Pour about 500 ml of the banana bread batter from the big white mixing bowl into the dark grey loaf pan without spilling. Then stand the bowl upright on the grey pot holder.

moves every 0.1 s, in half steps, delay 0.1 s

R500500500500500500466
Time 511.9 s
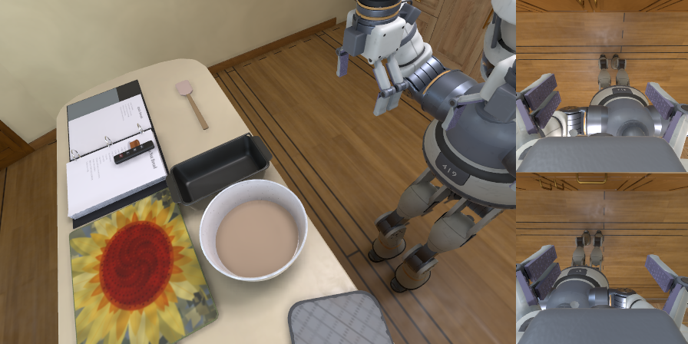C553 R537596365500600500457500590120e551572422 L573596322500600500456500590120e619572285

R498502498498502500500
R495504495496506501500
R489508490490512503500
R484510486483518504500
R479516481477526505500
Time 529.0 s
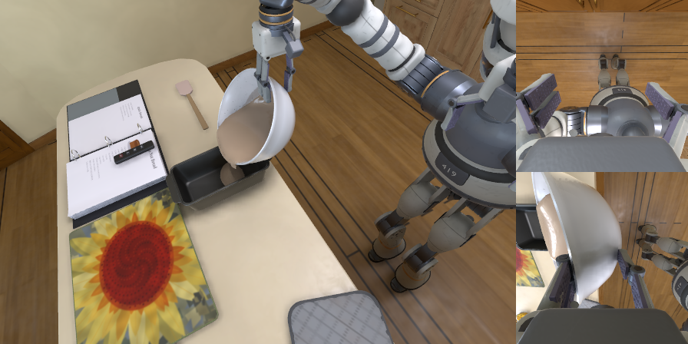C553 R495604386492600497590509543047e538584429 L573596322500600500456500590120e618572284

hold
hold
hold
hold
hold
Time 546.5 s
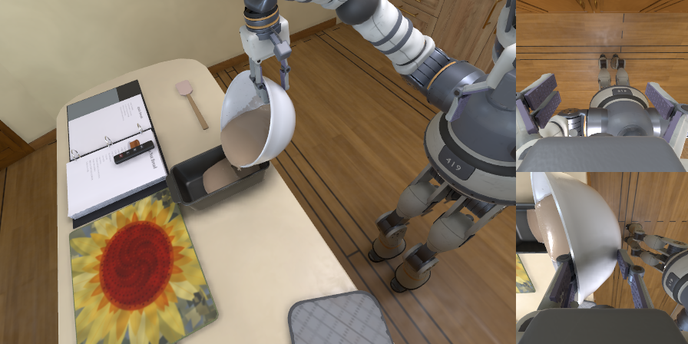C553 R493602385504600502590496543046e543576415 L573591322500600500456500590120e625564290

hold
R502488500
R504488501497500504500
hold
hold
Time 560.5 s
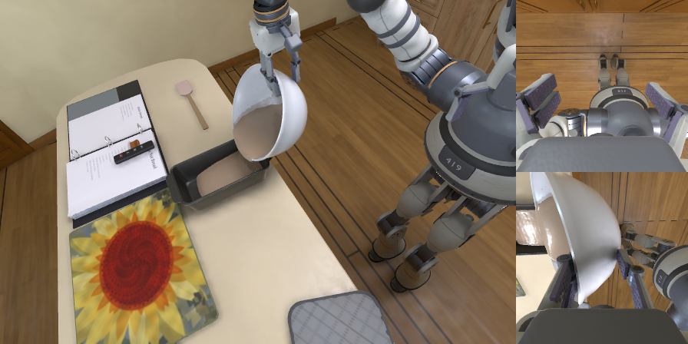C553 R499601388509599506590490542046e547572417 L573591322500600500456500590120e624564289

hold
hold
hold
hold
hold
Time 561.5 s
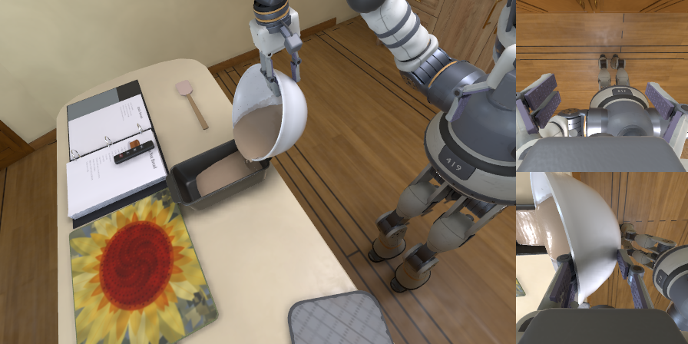C553 R499601388509599506590490542046e547572417 L573591322500600500456500590120e624564289

hold
hold
hold
hold
hold
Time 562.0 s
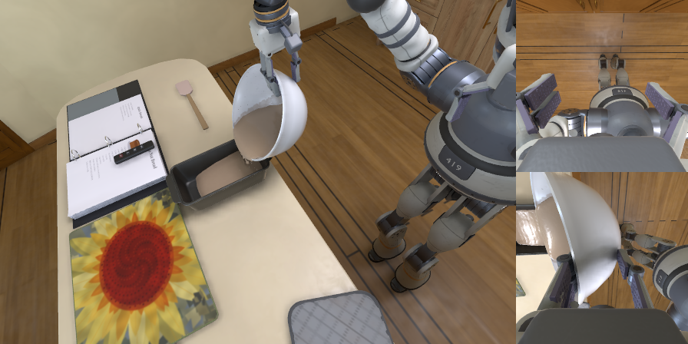C553 R499601388509599506590490542046e547572417 L573591322500600500456500590120e624564289

hold
hold
hold
hold
hold
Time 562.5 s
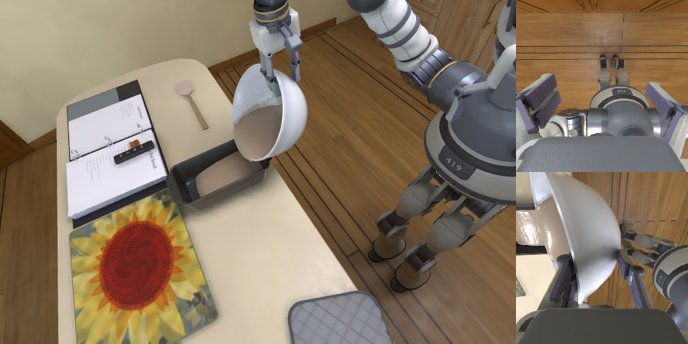C553 R499601388509599506590490542046e547572417 L573591322500600500456500590120e624564289

hold
hold
hold
hold
hold
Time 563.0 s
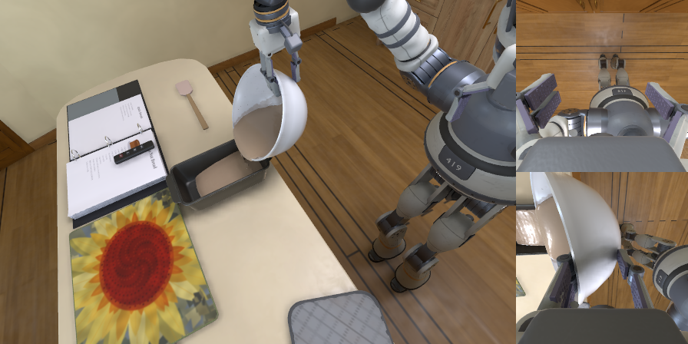C553 R499601388509599506590490542046e547572417 L573591322500600500456500590120e624564289

hold
hold
hold
hold
hold
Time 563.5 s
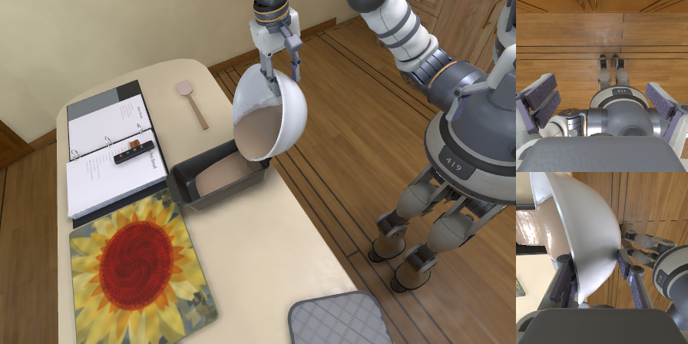C553 R499601388509599506590490542046e547572417 L573591322500600500456500590120e624564289

hold
hold
hold
hold
hold
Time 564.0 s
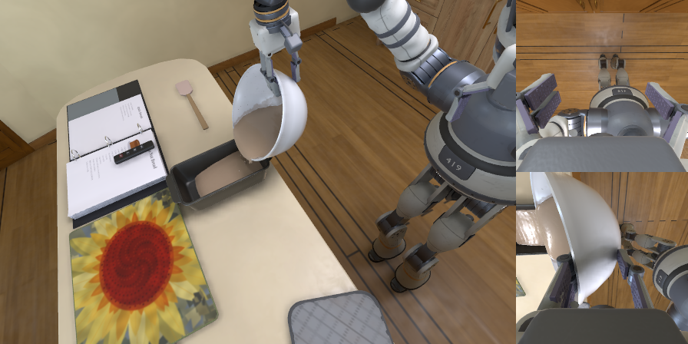C553 R499601388509599506590490542046e547572417 L573591322500600500456500590120e624564289

hold
hold
hold
hold
hold
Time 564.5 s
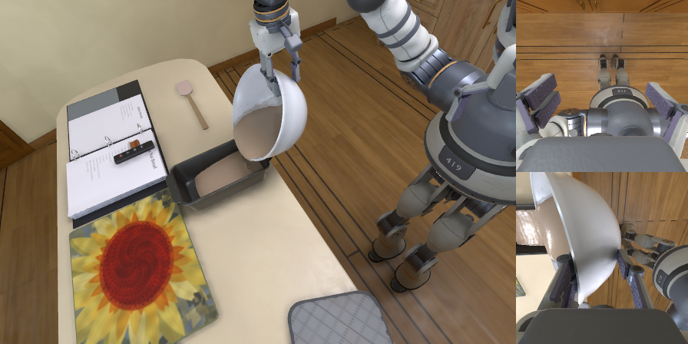C553 R499601388509599506590490542046e547572417 L573591322500600500456500590120e624564289

hold
hold
hold
hold
hold
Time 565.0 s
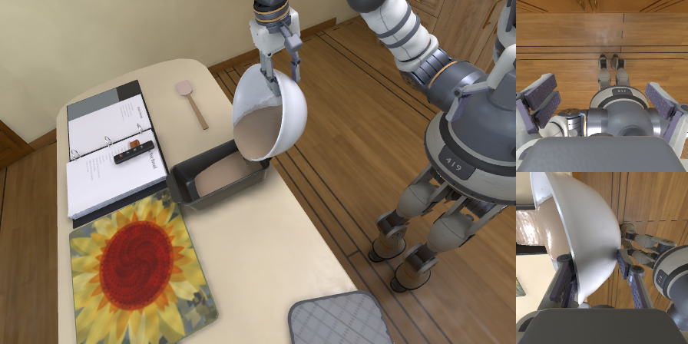C553 R499601388509599506590490542046e547572417 L573591322500600500456500590120e624564289

hold
hold
hold
hold
hold
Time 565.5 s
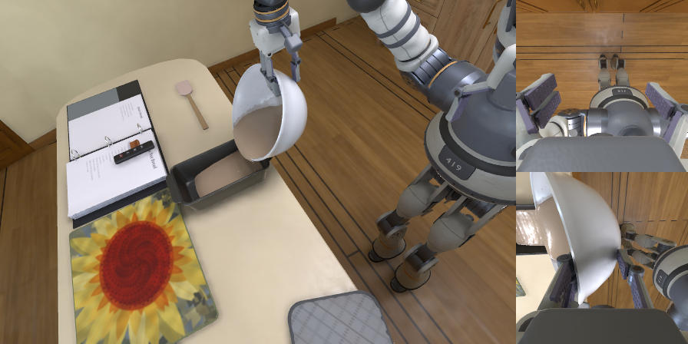C553 R499601388509599506590490542046e547572417 L573591322500600500456500590120e624564289

hold
hold
hold
hold
hold
